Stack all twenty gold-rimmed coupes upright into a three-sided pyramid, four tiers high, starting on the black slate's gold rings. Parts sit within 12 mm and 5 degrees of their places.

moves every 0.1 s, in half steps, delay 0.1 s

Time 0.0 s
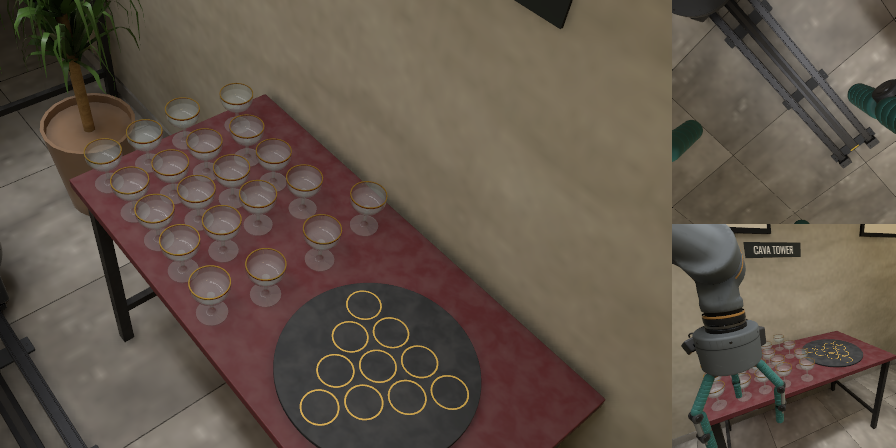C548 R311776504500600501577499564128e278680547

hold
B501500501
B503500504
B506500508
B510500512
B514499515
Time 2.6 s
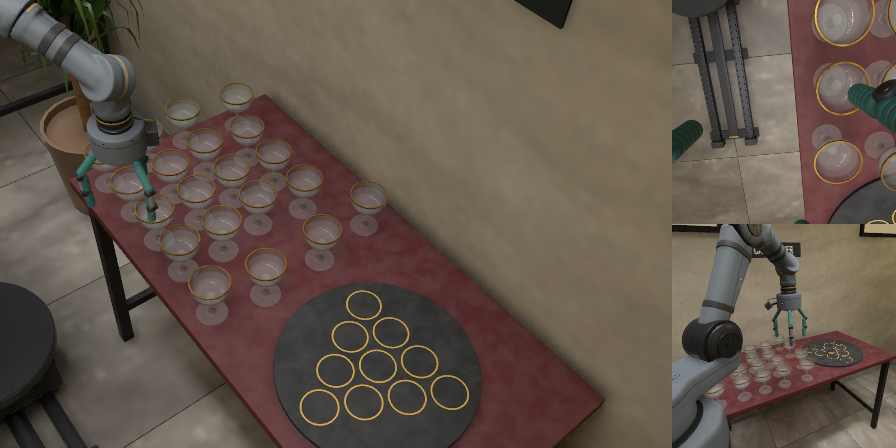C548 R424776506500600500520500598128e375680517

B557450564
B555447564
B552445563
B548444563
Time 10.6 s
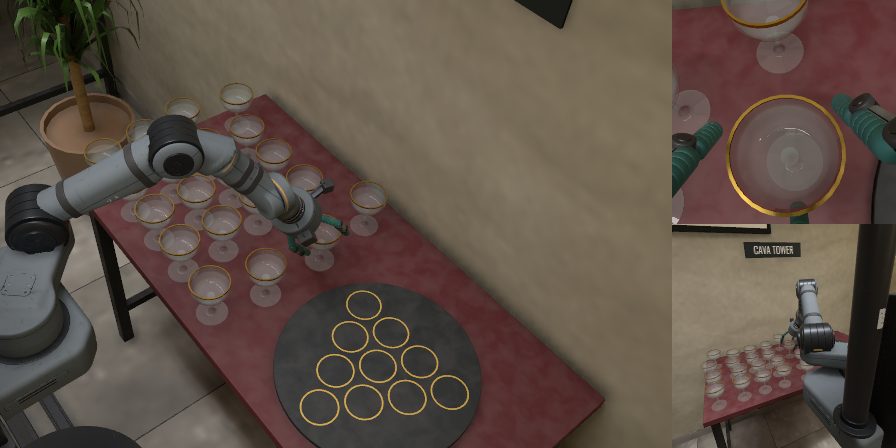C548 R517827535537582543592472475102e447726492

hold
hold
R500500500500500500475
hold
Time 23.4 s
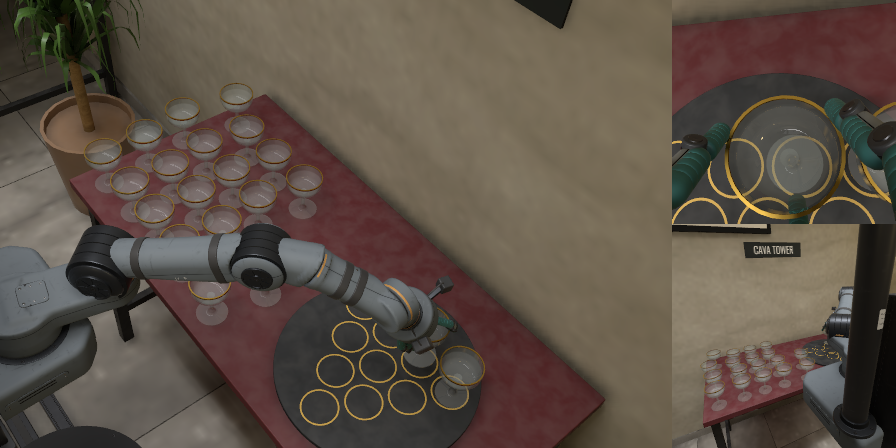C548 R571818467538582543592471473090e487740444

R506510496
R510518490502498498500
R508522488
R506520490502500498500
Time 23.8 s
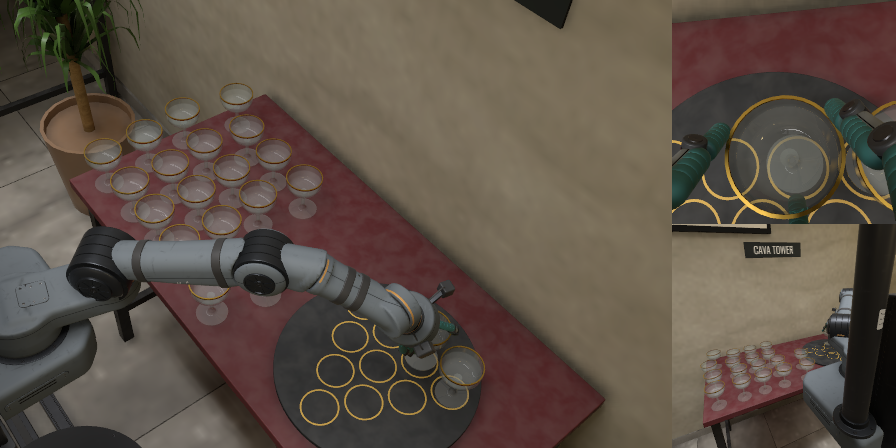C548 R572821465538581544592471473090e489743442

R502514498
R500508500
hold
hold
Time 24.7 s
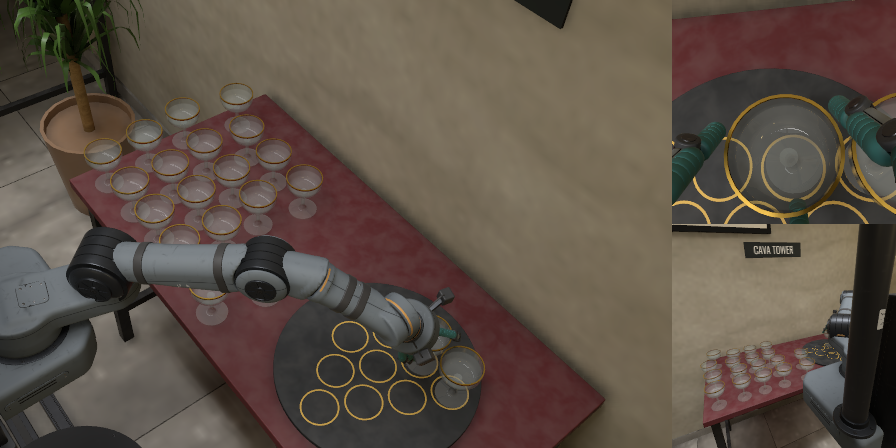C548 R573824465539581544592471473098e489745441

R485470485
R467452475
R445442474
R423446485498494502500
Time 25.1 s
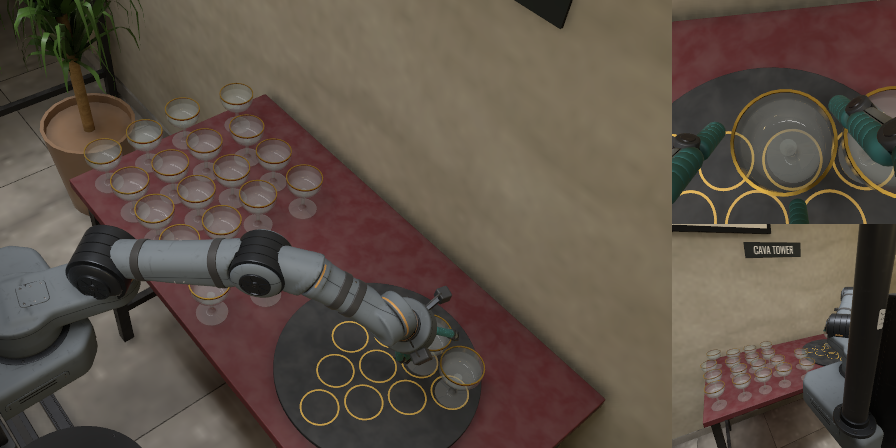C548 R569818462540580544591470473098e486738440

R404462502494488506500
R393482516492484508500
R389496524492480508500
R387502528492478508500
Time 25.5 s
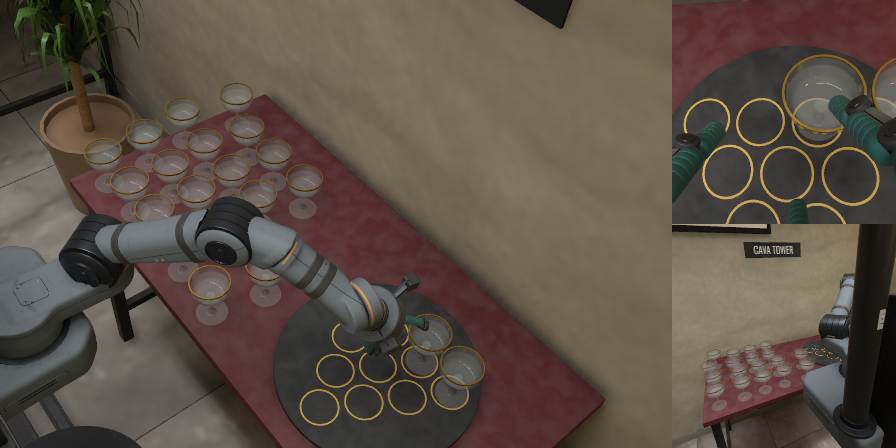C548 R547809462535583544594471481098e470720445

R389504530492478508500
R389504532492480508500
R389506530492480508500
R389506530490478508500
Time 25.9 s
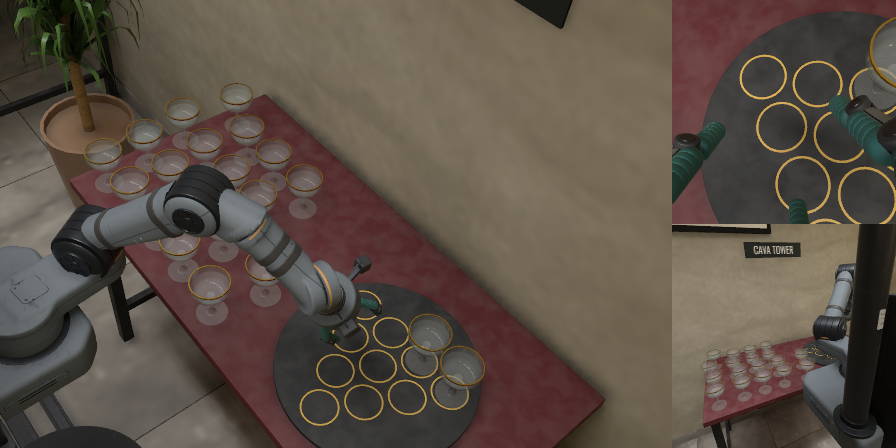C548 R527810468527586544596473495098e461712450

R389506530490478508500
R389506530490480506500
R389506530492480506500
R389504530492480506500
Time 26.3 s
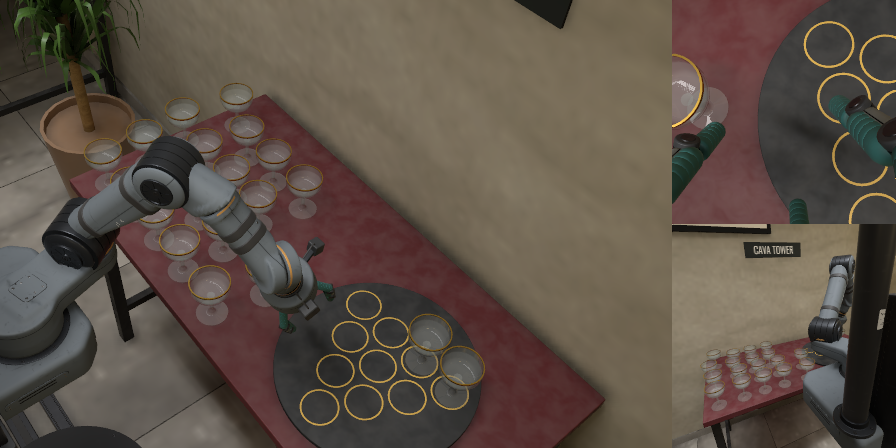C548 R503811474518589541597476510098e449705456

R389506530490478506500
R389506530490478504500
R389504530490480504500
R395504528492484504500
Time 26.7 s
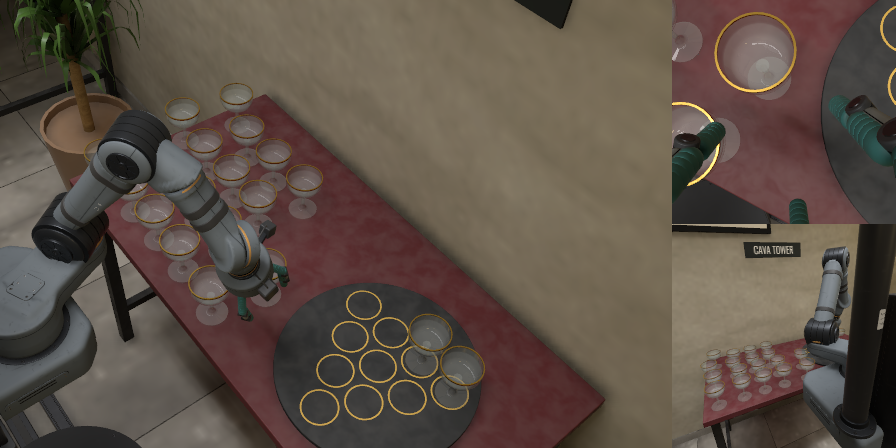C548 R480812481510592537594479525098e436699463

R407504525494490504500
R425504521e449492520
R445504516e460498513
R466502509e476498507
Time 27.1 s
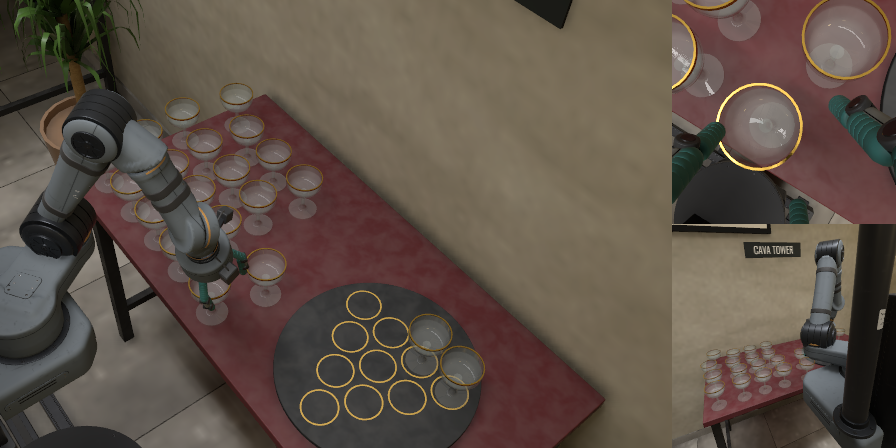C548 R458813487506594534593482533098e421695469

R486502503e492500504
R498502500e500500502
Re502500500
hold
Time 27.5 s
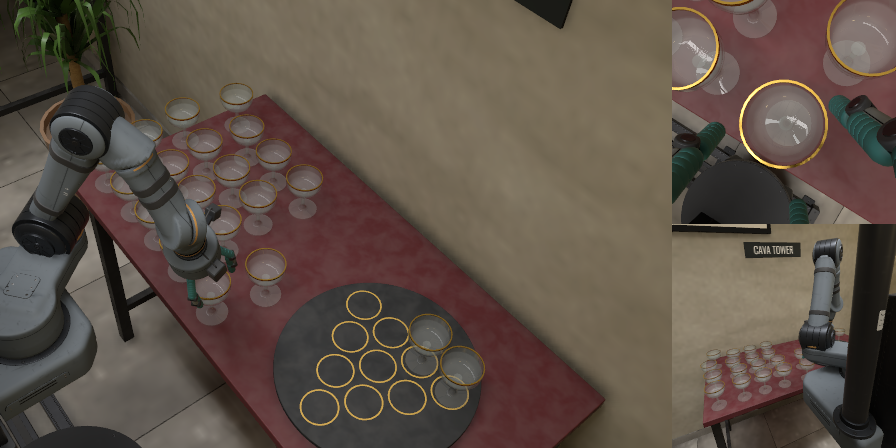C548 R456813488506594534593482533098e419695469

R502512506500498500504
R505536516
R505550522
R503548520
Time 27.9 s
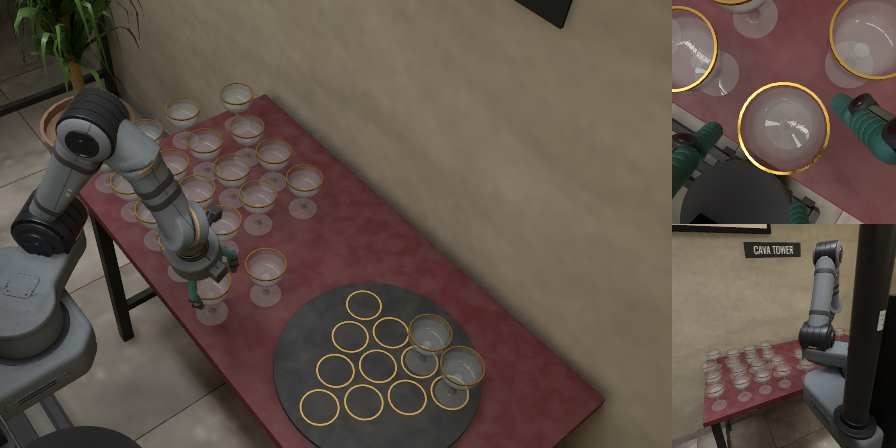C548 R456818490505594534592483534102e425699470

R501538514
R500526508
R500516506
hold
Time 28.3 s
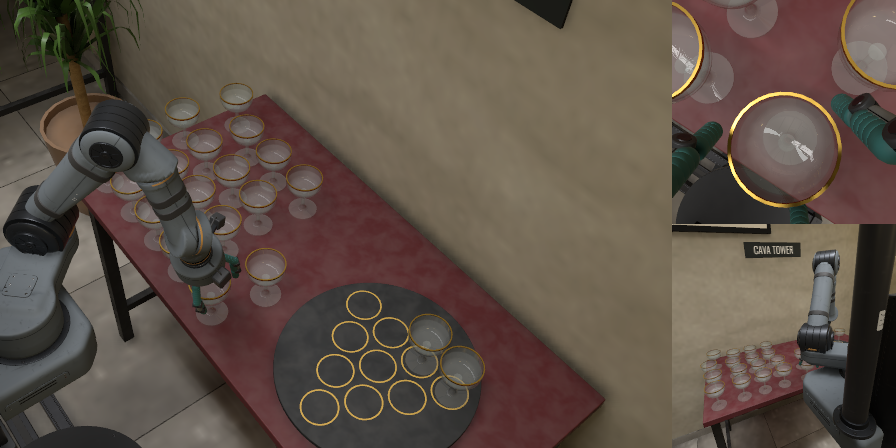C548 R456825493505594534592483534102e429703471

hold
hold
R500500500
R500500500500500500475
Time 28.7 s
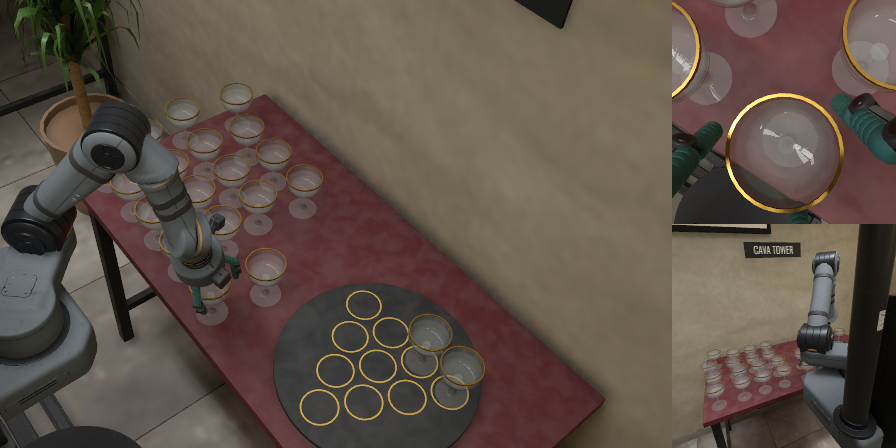C548 R457826493505594534592482534102e429703471

hold
hold
hold
hold
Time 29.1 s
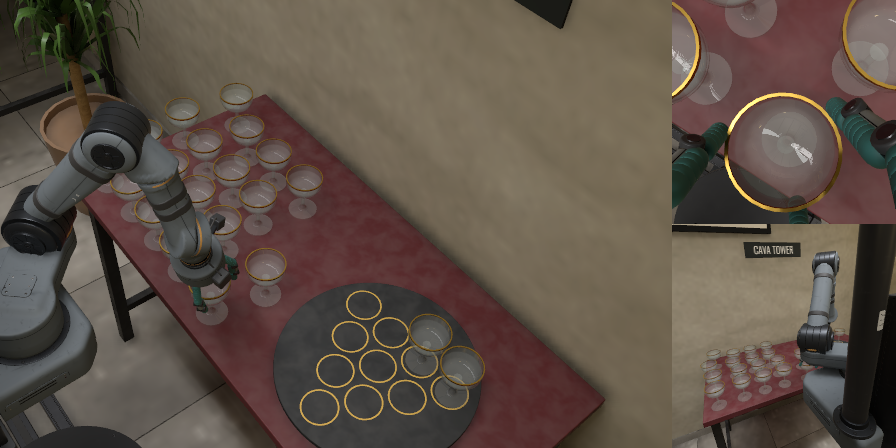C548 R457826493505594534592482534092e429703471

hold
hold
hold
R500498500
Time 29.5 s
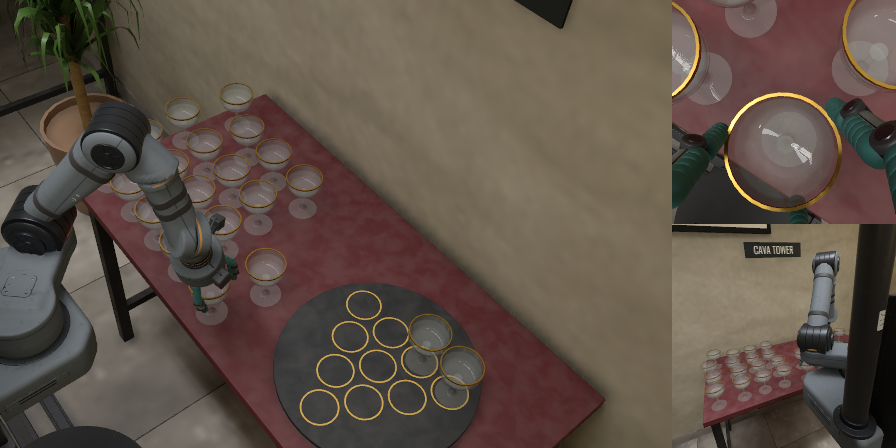C548 R457826493505594534592482534091e429703471

R500476500
R508452498
R531442485500502500500
R561446472500504502500
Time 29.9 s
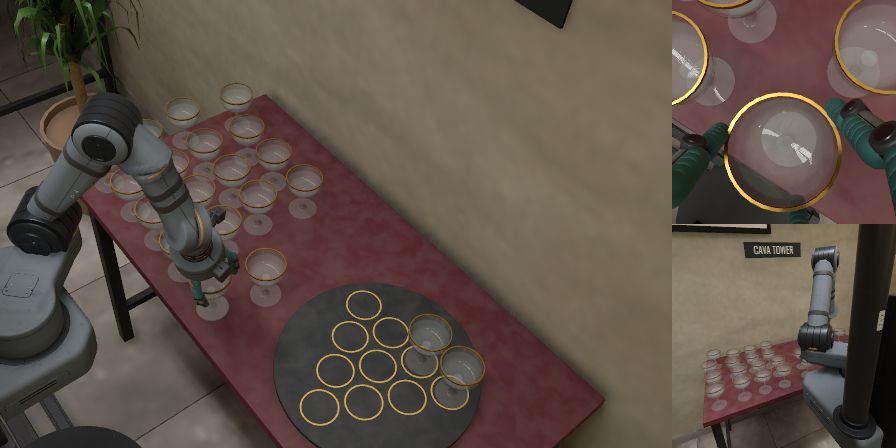C548 R459818492506594534593482533091e425698471

R585462459500510502500
R598480452502518500500
R602492450502522498500
R602496450500524498500
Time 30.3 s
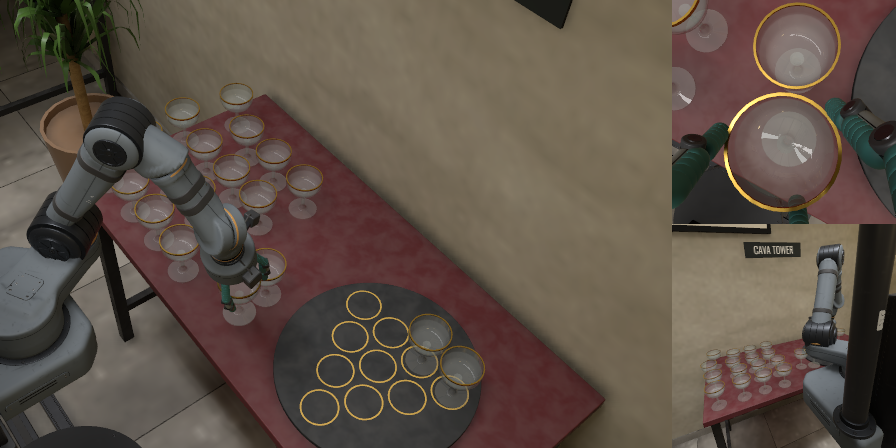C548 R478812482508594533596484523091e435699465

R602498452500526498500
R602500452500526496500
R602500450500526496500e551528474
R602498450500526498500e549532476
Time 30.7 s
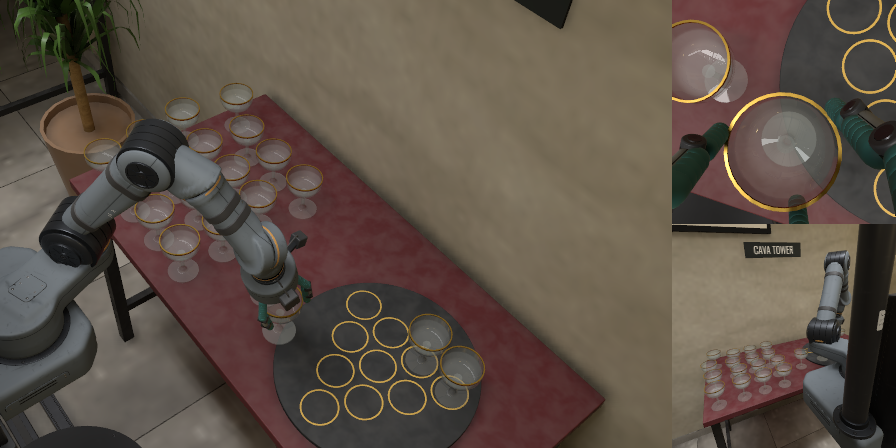C548 R498812473513594531598484507091e444702461

R602498450500526498500e555530472
R602498450500524496500e555528470
R602500450500524496500e555532470
R602498452500526496500
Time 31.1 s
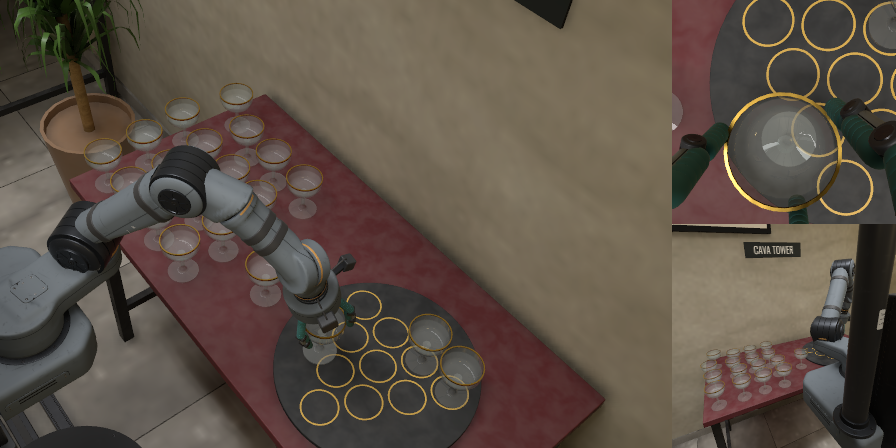C548 R522812460519594527598484487091e460711452

R602498452500526496500
R604498452500526496500
R604500450500524496500
R602502452500522496500
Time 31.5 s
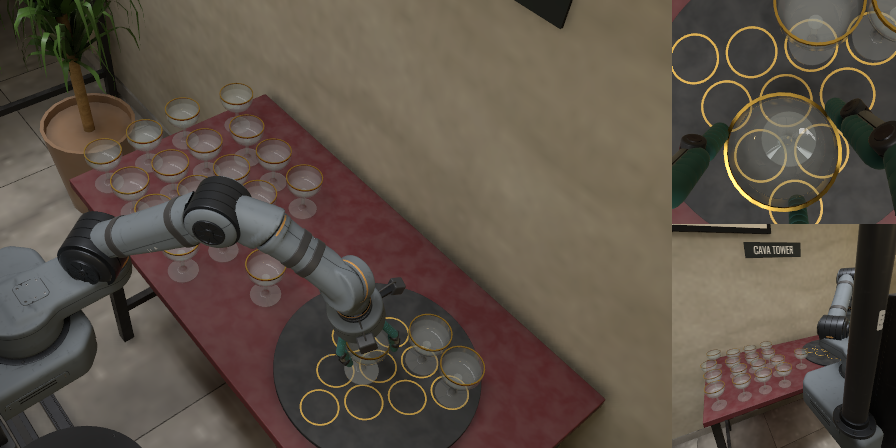C548 R544812449524594523594484469091e473720445

R592506457502516496500
R579510463502510496500
R553518476
R530522489
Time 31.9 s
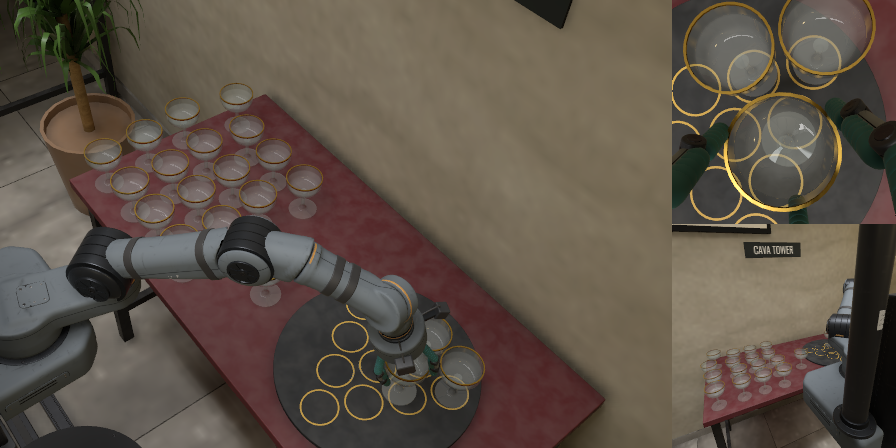C548 R560815441526594521591484461091e485732437

R512514498
R504504502
hold
hold
R504510506500500498500
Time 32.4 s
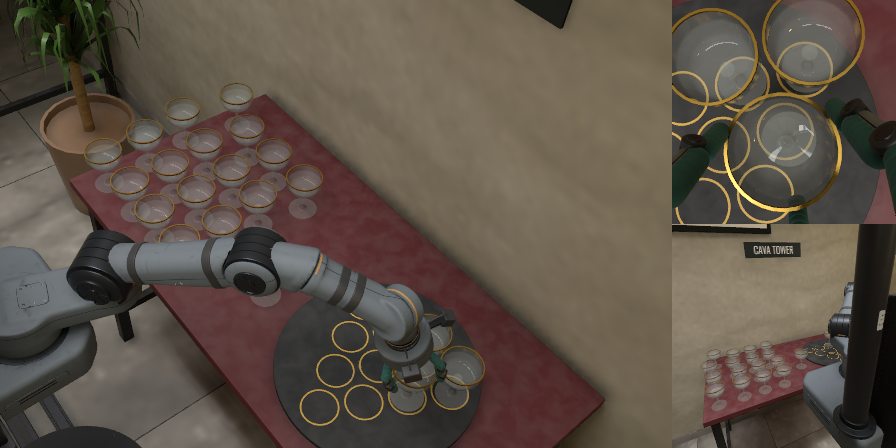C548 R562817440527594521590483461091e486734437

R510520510
R510524510500500498500
R508520506
R502514502500500498500
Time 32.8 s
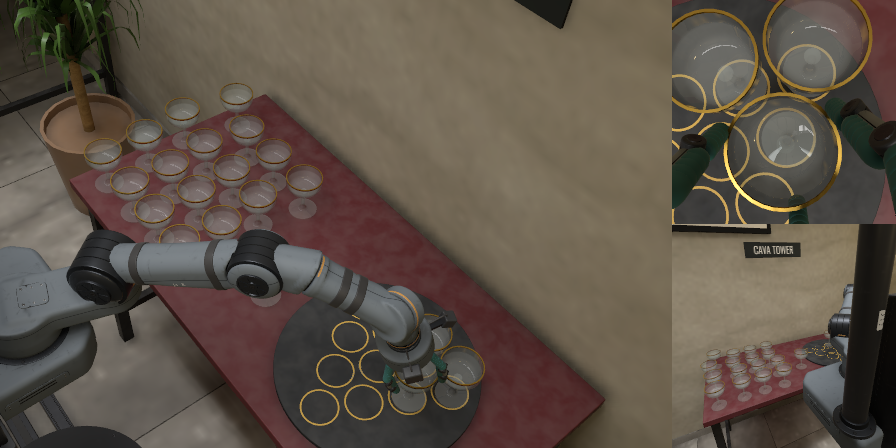C548 R563821442528594521590482461091e487738438

R500508500
R500504500
hold
hold
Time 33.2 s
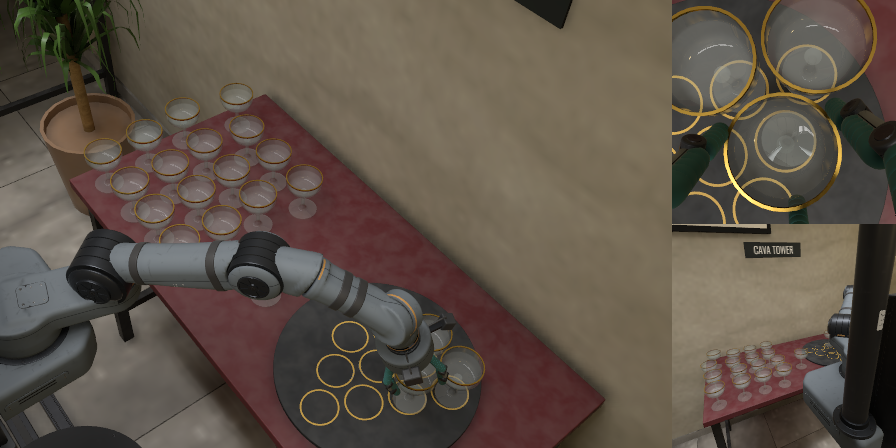C548 R564822442529593521590481461091e487738438

R500500500
hold
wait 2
R500500500500500500510
R500500500500500500508
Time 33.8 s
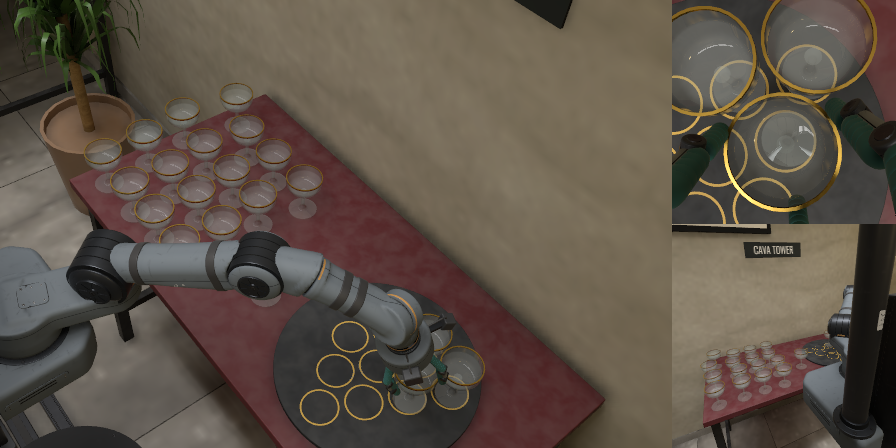C548 R563822442529593521590481461093e487738438

hold
hold
R498492498
R492474492
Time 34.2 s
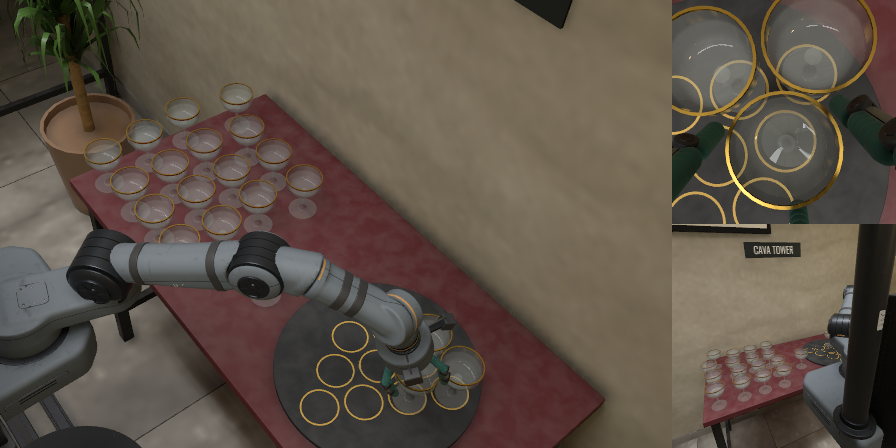C548 R563822442529593521590481461099e487737438

R480452493
R460436499
R441436516
R421456541
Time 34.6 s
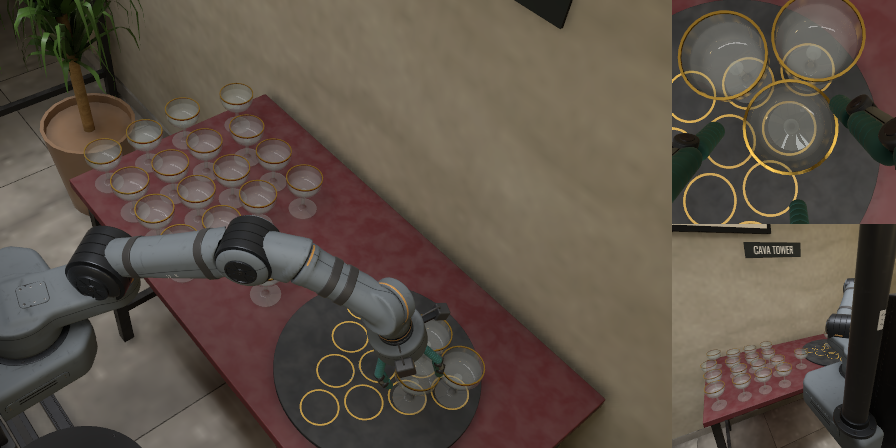C548 R556810442530593521590481461099e479725440

R412478559
R410496569498498504500
R412506569
R413510571
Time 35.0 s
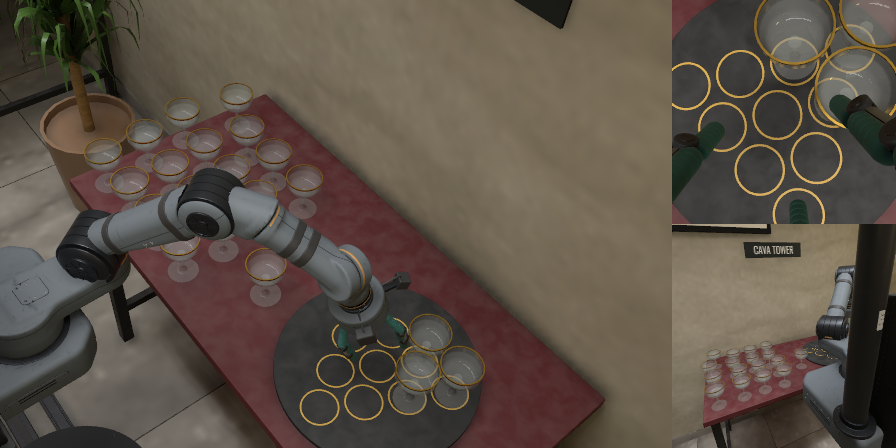C548 R537808456529593521590481461099e464713452

R413510571
R413508573
R415508571500498504500
R415510571
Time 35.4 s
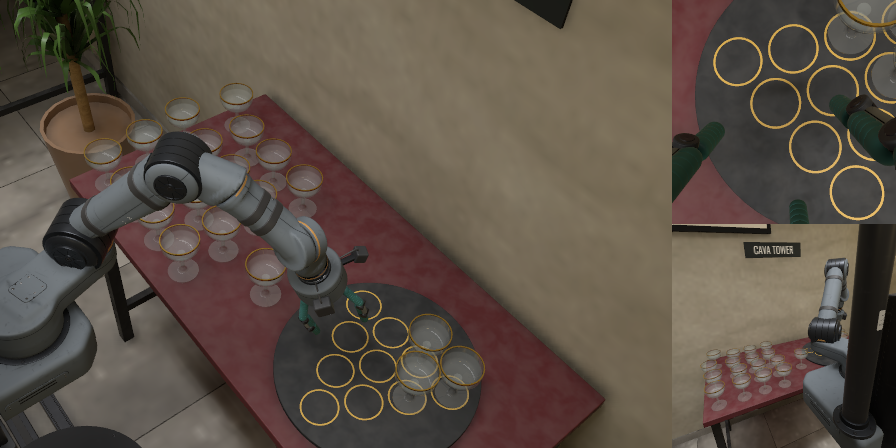C548 R519809472529593521590481462099e451706463

R415510571
R415510571
R415510571
R415510571500498502500
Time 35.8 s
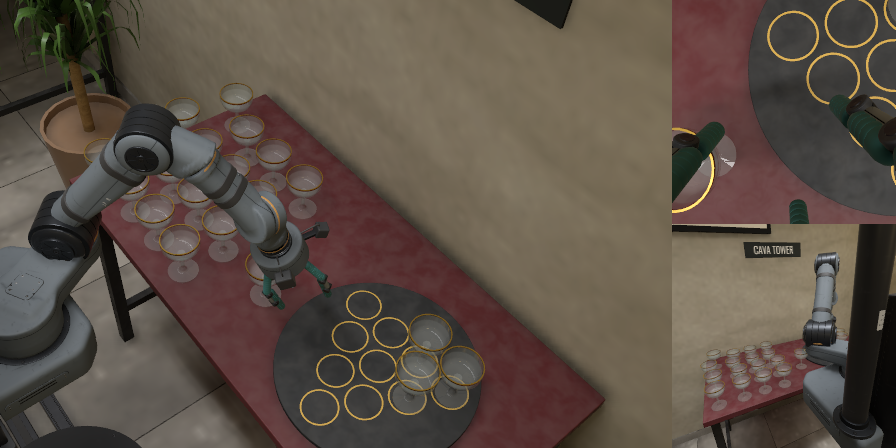C548 R501812487528594522591482462099e438702473

R418508567
R426508561
R438506550
R455506538
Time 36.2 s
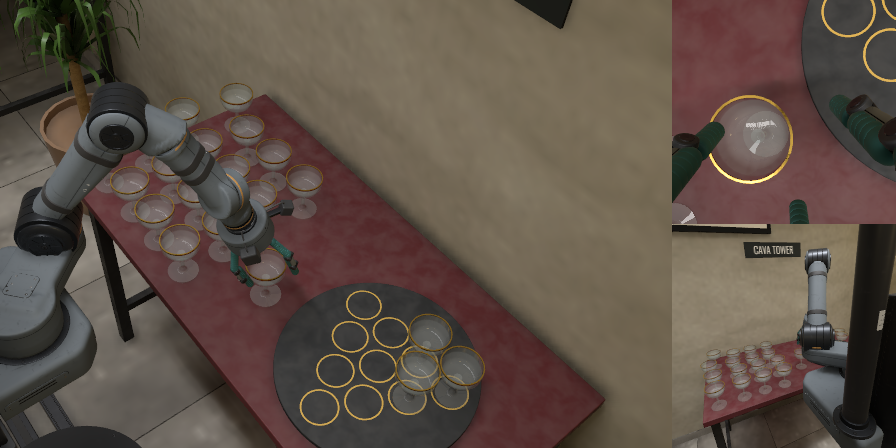C548 R485813501528594522591482462099e427700480

R473504523
R486502511
hold
hold
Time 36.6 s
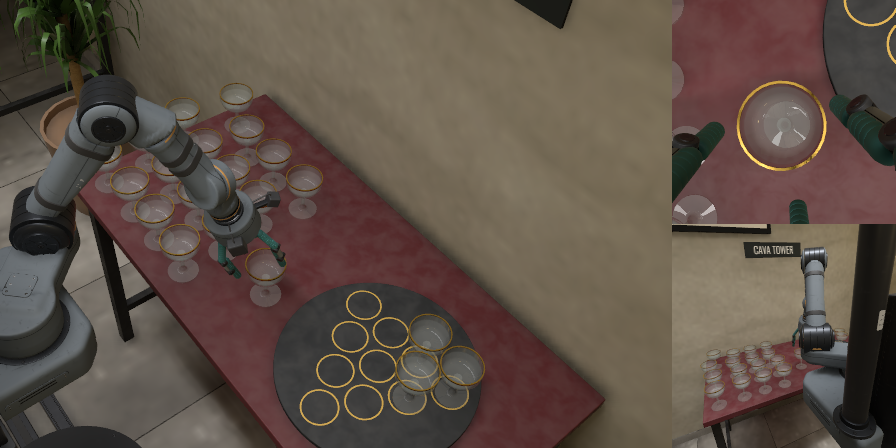C548 R481814504527594522591482462099e424699482

hold
R508524506500500500503
R515544513
R515550515
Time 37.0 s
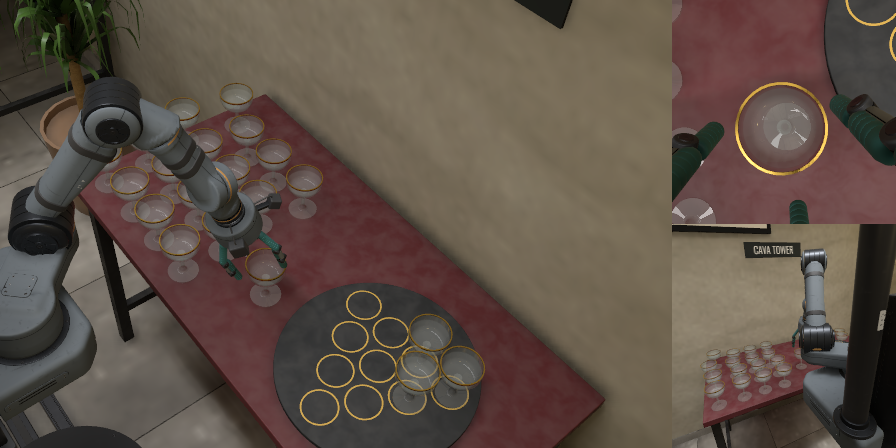C548 R483818505527594522591483462102e428702483

R512542512
R508530508500500500500
R506520504
R504510502
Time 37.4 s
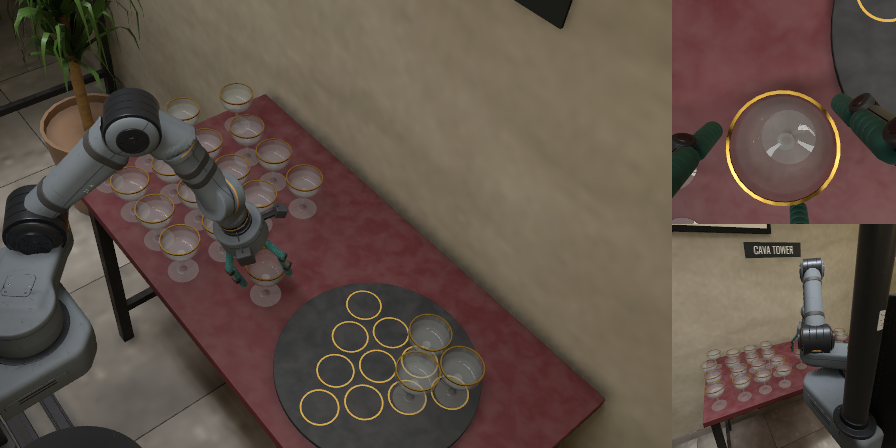C548 R485826507526594521591483462102e432708485

R502502502
hold
hold
R500500500500500500475
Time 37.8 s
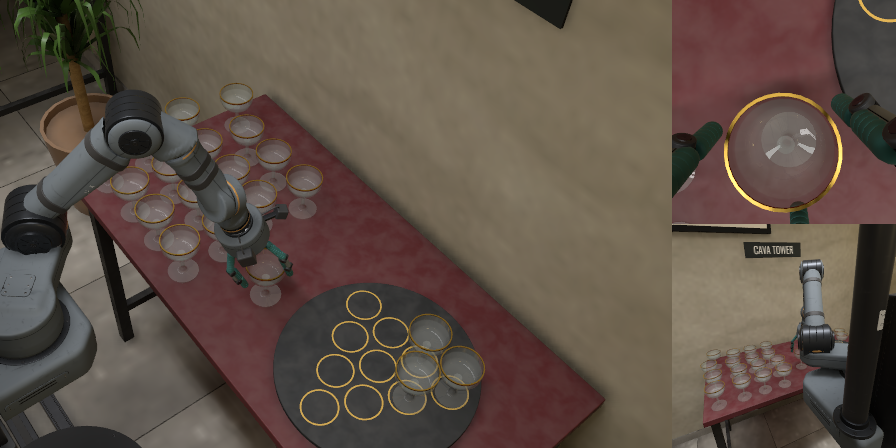C548 R485826507527594522591483462102e433708485

hold
hold
hold
hold
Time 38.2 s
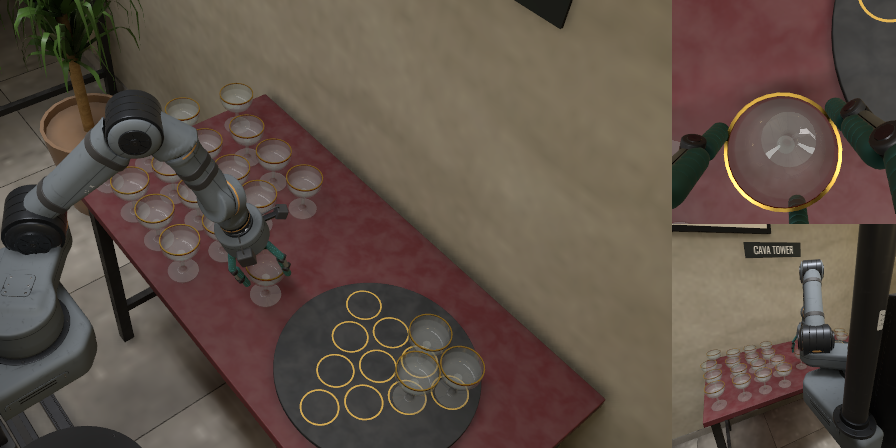C548 R485826507527594522591483462091e432708485

hold
hold
hold
R500498500
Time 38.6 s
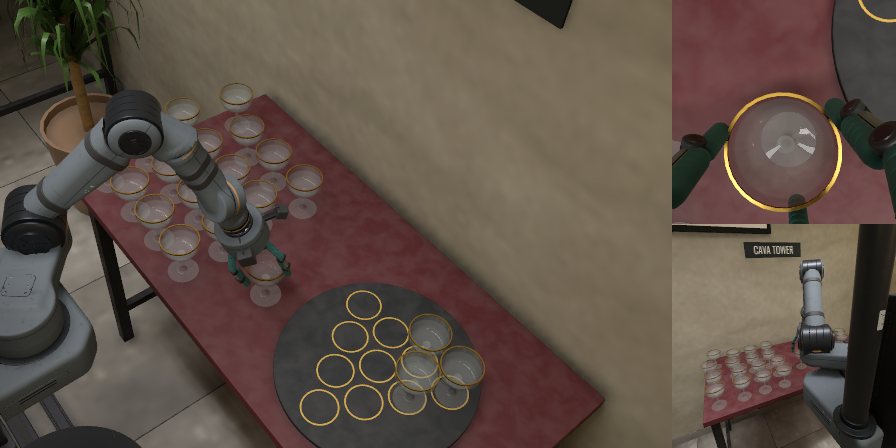C548 R485826507527594522591483462090e432708485

R500478500
R506456500
R528444491e497466486
R553446482500498500500
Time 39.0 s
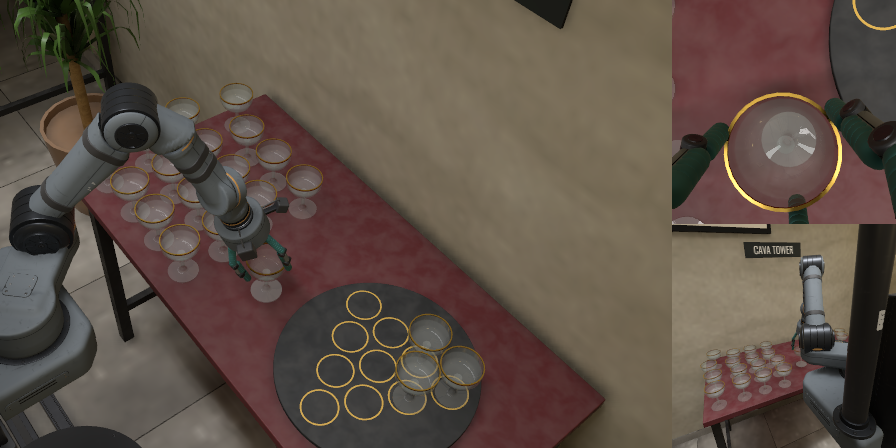C548 R487818506527594521591482463090e432703484

R577458473500496500500
R593474471500494500500
R599490468502492500500
R599496468502492498500
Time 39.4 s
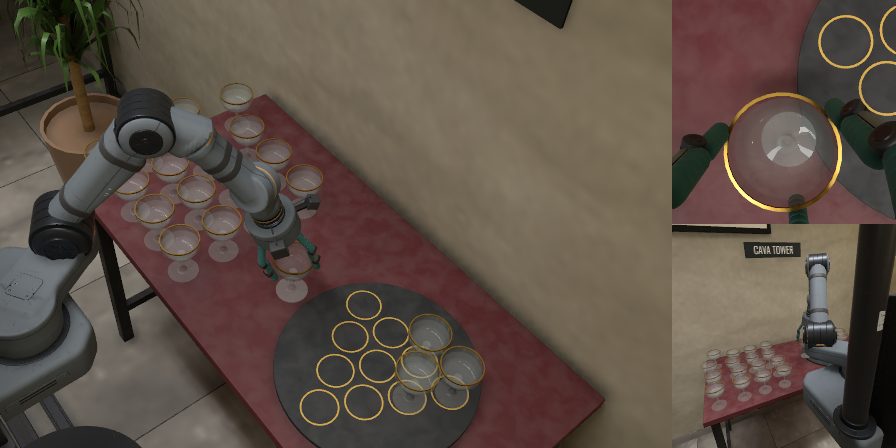C548 R505812500525594522593483467090e443704478

R599498468502492498500
R599498468502492498500
R599500468502492498500
R599500470502492496500
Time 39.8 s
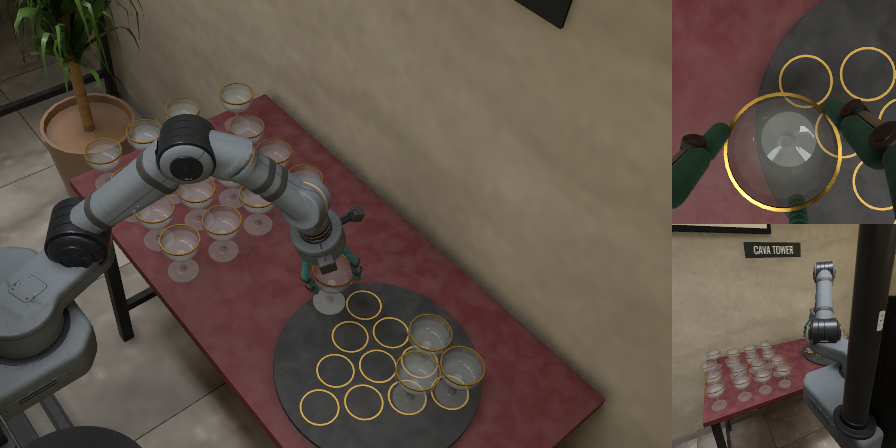C548 R524812493523594523595484472090e455710474

R599504472502492496500
R597508474502494496500
R587514481502496498500
R574516487
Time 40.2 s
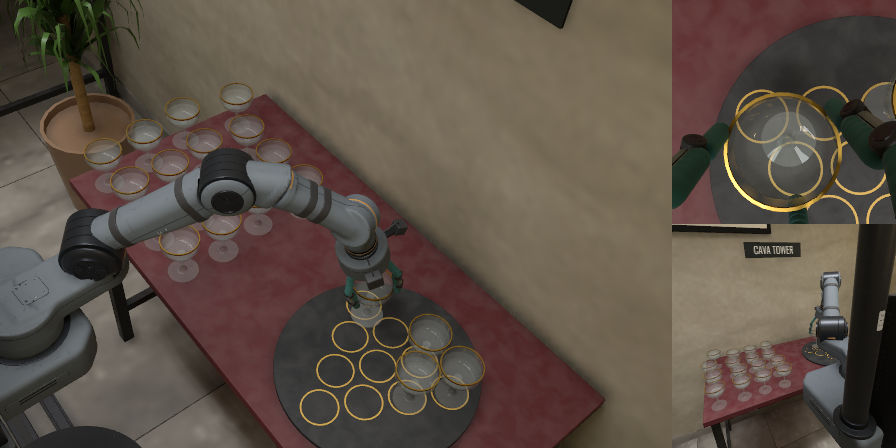C548 R547814486522594525596484477090e476724465

R556516496
R538512501
R518506503
hold
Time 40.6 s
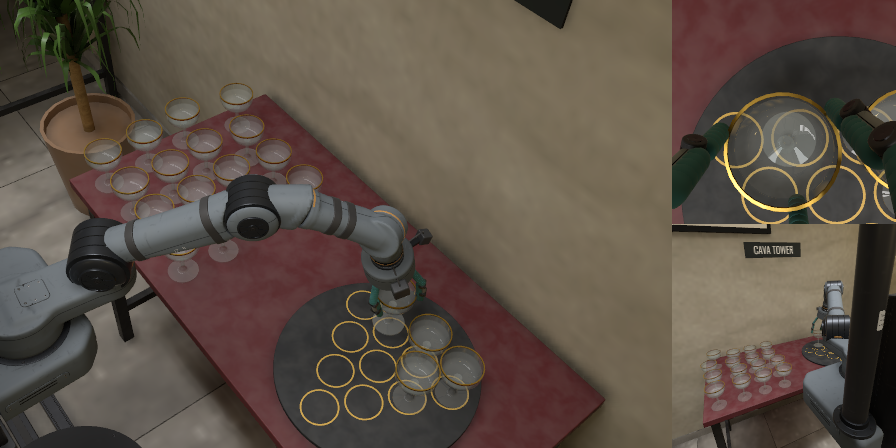C548 R555817485522594525596484477090e482732463

R500498502
hold
R500502498
R504510494500498496500
